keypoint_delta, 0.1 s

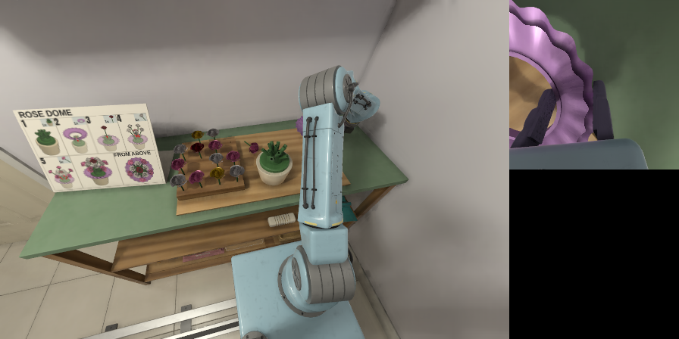R 401 520 658, 8 91 40, 98 1 -20, 47. Camera 1369, 0 77 64, 100 0 0

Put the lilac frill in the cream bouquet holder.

R500492500510500498491500502
